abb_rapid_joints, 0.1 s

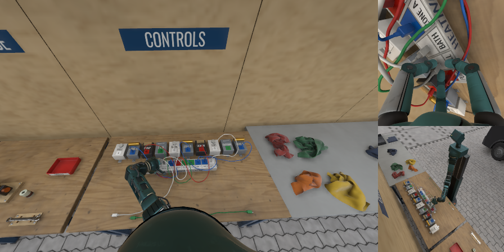R joints -33 22 62 -59 -82 -60, 556 140 63, 46 -10 -88, -28 93 -25, 19, tips 0 -18 153, 16 9 153, -15 9 153. Torso joints 829. Base. Camera 109 -13 876, 69 -11 -72, -16 -99 0
MoveAbsJ [-33.0,22.1,62.2,-59.2,-82.5,-59.9], vmax, fine, tool0;
g_MoveTo 19.1;
Set_thumb [0.0,-18.3,152.9];
Set_index [15.8,9.1,152.5];
Set_middle [-14.7,8.5,152.6];
Set_torso [829.4];
Set_base [0.0,0.0,0.0];

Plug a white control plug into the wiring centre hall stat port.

MoveAbsJ [-32.9,23.0,61.2,-58.8,-83.0,-60.6], vmax, fine, tool0;
g_MoveTo 23.2;
Set_thumb [0.0,-20.1,152.9];
Set_index [16.8,10.1,152.8];
Set_middle [-18.2,10.5,152.6];
